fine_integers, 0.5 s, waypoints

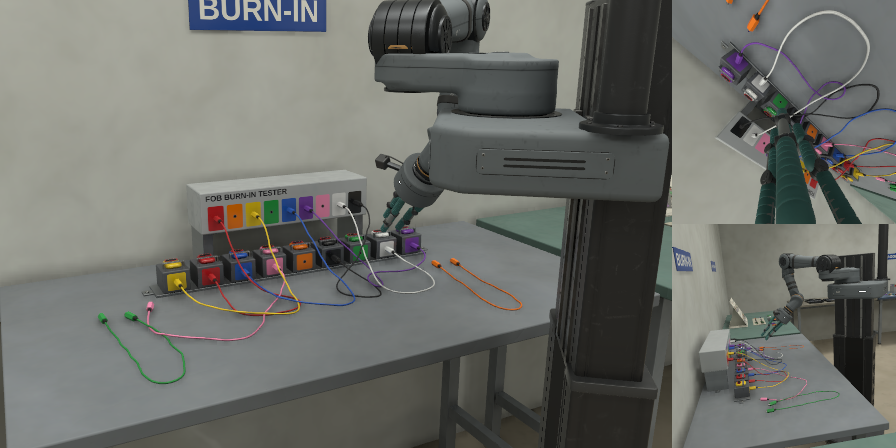R 270 -456 140, 42 -58 -70, -41 57 -71, 28. Base. Camera 113 973 526, 19 -95 -26, -98 -20 0
26982,-45552,14039,-8287,25692,-10703,2831,0,0,0

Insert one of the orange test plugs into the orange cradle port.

13370,-51896,7992,-7134,26133,-11099,2831,0,1,0
